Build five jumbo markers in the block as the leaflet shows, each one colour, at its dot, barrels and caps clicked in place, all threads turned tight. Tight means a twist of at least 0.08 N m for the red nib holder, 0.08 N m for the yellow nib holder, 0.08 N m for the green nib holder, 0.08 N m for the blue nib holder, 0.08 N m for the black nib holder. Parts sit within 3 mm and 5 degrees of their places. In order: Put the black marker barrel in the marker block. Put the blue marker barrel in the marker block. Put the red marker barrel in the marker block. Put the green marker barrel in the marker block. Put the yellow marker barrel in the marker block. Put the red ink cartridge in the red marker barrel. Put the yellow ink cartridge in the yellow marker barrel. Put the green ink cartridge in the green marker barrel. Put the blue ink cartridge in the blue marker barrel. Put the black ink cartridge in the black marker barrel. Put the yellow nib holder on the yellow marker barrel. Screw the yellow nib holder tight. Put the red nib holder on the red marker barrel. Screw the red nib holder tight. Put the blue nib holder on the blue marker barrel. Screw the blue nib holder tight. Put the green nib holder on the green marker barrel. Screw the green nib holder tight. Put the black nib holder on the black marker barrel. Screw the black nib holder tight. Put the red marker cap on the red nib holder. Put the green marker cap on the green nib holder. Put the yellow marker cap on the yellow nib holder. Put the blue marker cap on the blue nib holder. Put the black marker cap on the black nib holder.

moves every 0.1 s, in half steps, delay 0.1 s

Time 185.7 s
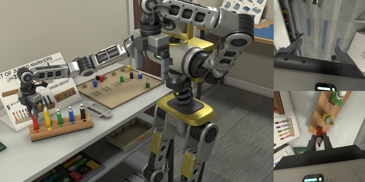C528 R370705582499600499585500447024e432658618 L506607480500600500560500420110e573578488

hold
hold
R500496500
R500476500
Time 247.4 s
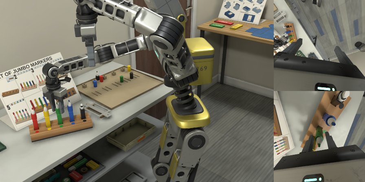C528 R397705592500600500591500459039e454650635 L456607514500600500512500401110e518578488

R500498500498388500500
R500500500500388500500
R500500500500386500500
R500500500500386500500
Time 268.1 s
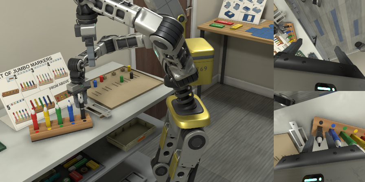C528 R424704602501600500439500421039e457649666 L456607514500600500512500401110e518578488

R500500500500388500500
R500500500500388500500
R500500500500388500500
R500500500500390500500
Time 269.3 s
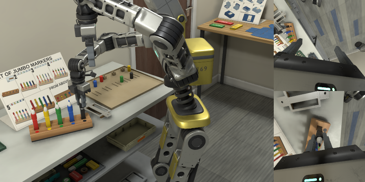C528 R424704602500600500577500436024e456645666 L456607514500600500512500401110e518578488

hold
hold
R500500500500546500500
R500500500500592500500
R500500500500610500500
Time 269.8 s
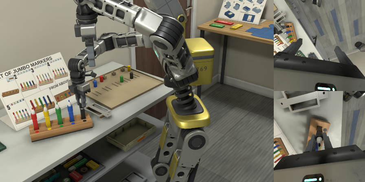C528 R424704602500600500568500427024e456646666 L456607514500600500512500401110e518578488

R500502500500610500500
R500502500500612500500
R500502502502612500500
R500502502502612500500
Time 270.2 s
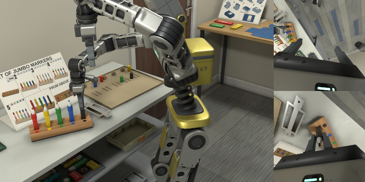C528 R424704602500600500494500400024e457647666 L456607514500600500512500401110e518578488

R500502502500612500500
R500502500500612500500
R500502500502612500500
R500502500501612498500
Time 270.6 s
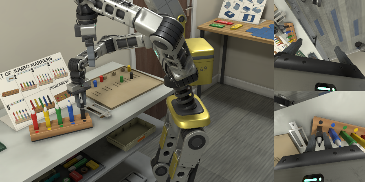C528 R424704602500600500422500437024e457649666 L456607514500600500512500401110e518578488

R500502502500610500500
R502502501500610500500
R502502500500612500500
R500502500501612498500
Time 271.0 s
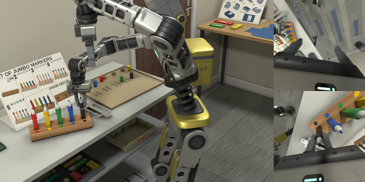C528 R424704602500600500401500513024e458652666 L456607514500600500512500401110e518578488

R500502500500612498500
R502502500500612500500
R502502500500612500500
R500502500500610498500e504522493
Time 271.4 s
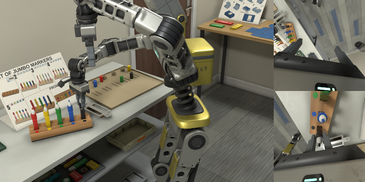C528 R424704602500600500443500582024e458654665 L456607514500600500512500401110e518578488

R500502500500610498500
R502502500502612500500
R502502500502612500500
R500502500500612500500
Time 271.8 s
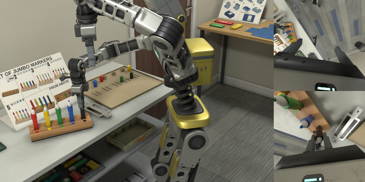C528 R424704602500600500521500598024e459658664 L456607514500600500512500401110e518578488

R500502500500612500500
R500502500500612500500
R500502500500610498500
R500502500500610498500
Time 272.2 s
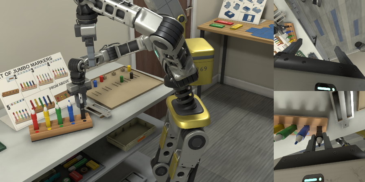C528 R424704602500600500586500551024e460662663 L456607514500600500512500401110e518578488

R500502500500604500515
R500502500500566500500
R500500500500526500500
hold
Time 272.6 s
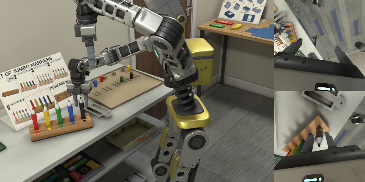C528 R424705602500600500599500485039e461665662 L456607514500600500512500401110e518578488

R500500500500492500500
R500500500500452500500
R500500500500412500500
R500500500500392500500
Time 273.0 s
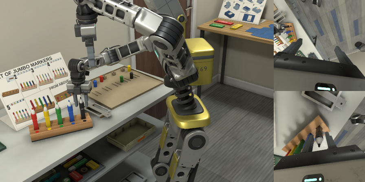C528 R424705602500600500600500496039e461664662 L456607514500600500512500401110e518578488

R500500500500390500500
R500500500500388500500
R500498498500388500500
R500500500500388500500
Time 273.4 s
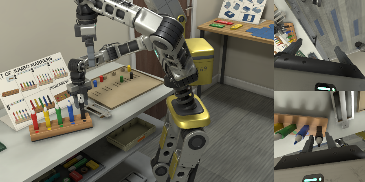C528 R424705602500600500572500570039e460660664 L456607514500600500512500401110e518578488

R500500500500390500500
R500500500500390500500
R500498500500388500500
R500500500500388500500
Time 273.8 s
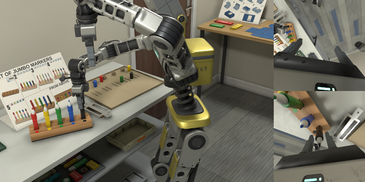C528 R424705602500600500498500600039e459657665 L456607514500600500512500401110e518578488

R500500500500388500500
R500500500500388498500
R500500500500390498500
R500500500500390500500
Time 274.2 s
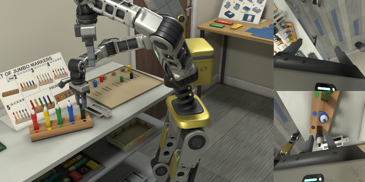C528 R424704602500600500425500566039e458654665 L456607514500600500512500401110e518578488

R500500500498388500500
R500500500498388500500
R500500500500388500500
R500500500500388500500
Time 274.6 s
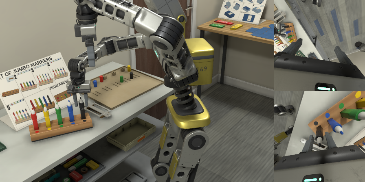C528 R424704602500600500400500490039e457651666 L456607514500600500512500401110e518578488

R500500500500390500500
R500500502500390500500
R500500500500388500500
R500500500500388500500
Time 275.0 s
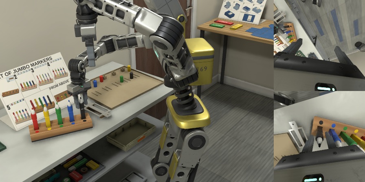C528 R424705602500600500439500421039e457649666 L456607514500600500512500401110e518578488

R500500500500388500500
R500500500500388500500
R500500500500388500500
R500500500500390500500
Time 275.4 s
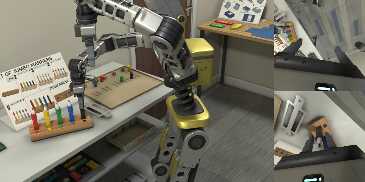C528 R424705602500600500517500402039e457647666 L456607514500600500512500401110e518578488

R500500500500398500500
R500500500500434500500
hold
R500500500500496500500
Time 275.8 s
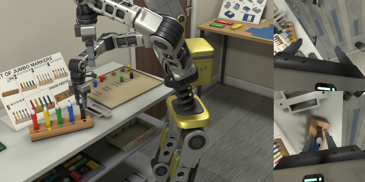C528 R424705602500600500576500435039e456645666 L456607514500600500512500401110e518578488

R500500500500500500479
hold
hold
hold
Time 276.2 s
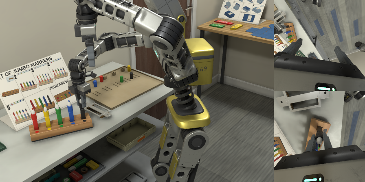C528 R424705602500600500577500436024e456645666 L456607514500600500512500401110e518578488

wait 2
R500500500500546500500
R500500500500592500500
R500500500500610500500
R500500500500610500500
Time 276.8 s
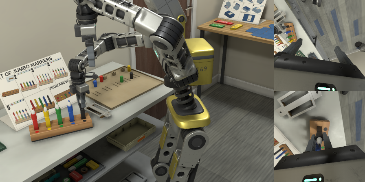C528 R424705602500600500552500415024e456646666 L456607514500600500512500401110e518578488

R500500500500612500500
R500500500500612498500
R500500500500612498500
R500500500502612500500
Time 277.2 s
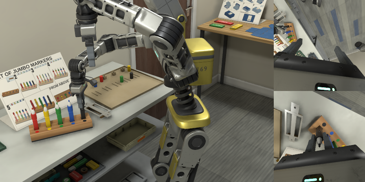C528 R424705602500600500473500404024e457648666 L456607514500600500512500401110e518578488

R500500500502610500500
R500500500500610500500
R500500502500612500500
R502500501500612500500
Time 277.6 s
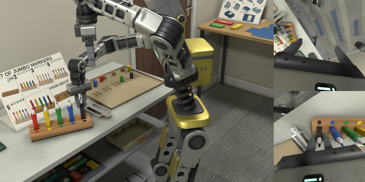C528 R424705602500600500411500454024e457650666 L456607514500600500512500401110e518578488

R502500500500612500500
R502500500500612498500e503518495
R500500500500612498500
R500500500500612498500
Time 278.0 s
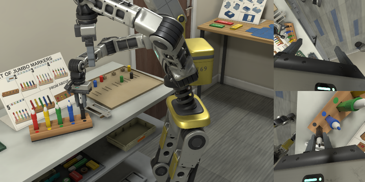C528 R424705602500600500406500534024e458653666 L456607514500600500512500401110e518578488

R502500500501612498500
R502500500502610500500
R502500500500610500500
R502500500500612500500
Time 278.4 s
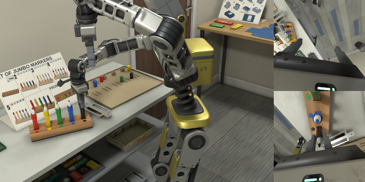C528 R424705602500600500461500592024e458656665 L456607514500600500512500401110e518578488

R500502500500612498500
R500502500500612498500
R500502500500612500500
R502502500500610500500
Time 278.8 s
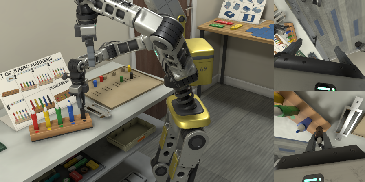C528 R424705602500600500541500591024e459659664 L456607514500600500512500401110e518578488

R500502500500610500500
R500502500500612500500
R500502500500612498500
R500502500500604498515
